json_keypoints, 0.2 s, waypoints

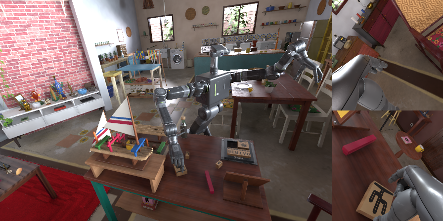R 328 -679 988, 2 0 -100, 93 -36 2, 55, tips 15 -1 125, 15 94 125, 6 43 74, -10 41 66, -22 39 59. L 567 206 1343, 0 0 -100, -100 0 0, 96, tips 15 12 123, 21 -106 124, 4 -106 125, -13 -107 122, -28 -104 102. Base. Camera 891 -1081 1710, -76 47 -45, 56 82 -10
{"right": {"points": [325.9, -679.1, 1107.9, 293.1, -665.8, 987.4, 362.6, -692.8, 988.6], "thumb": [14.5, -0.7, 124.6], "index": [14.8, 94.4, 125.5], "middle": [6.3, 43.4, 74.1], "ring": [-9.9, 40.6, 65.7], "little": [-21.7, 39.3, 59.1]}, "left": {"points": [567.4, 206.2, 1463.0, 509.2, 206.3, 1343.0, 625.2, 206.4, 1342.9], "thumb": [15.1, 12.0, 123.1], "index": [21.1, -105.6, 124.2], "middle": [4.0, -106.2, 125.3], "ring": [-12.5, -106.9, 121.5], "little": [-28.1, -104.4, 102.2]}, "base": [0.0, 0.0, 0.000]}

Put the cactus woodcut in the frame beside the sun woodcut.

{"right": {"points": [326.5, -677.8, 1107.8, 293.6, -664.6, 987.2, 363.3, -691.6, 988.4], "thumb": [14.6, 0.1, 124.6], "index": [14.9, 93.6, 125.4], "middle": [6.3, 43.5, 74.2], "ring": [-9.9, 40.6, 65.1], "little": [-21.4, 39.3, 58.5]}, "left": {"points": [567.4, 206.3, 1463.0, 509.2, 206.3, 1343.2, 625.2, 206.4, 1342.9]}, "base": [-0.1, -0.1, 0.000]}
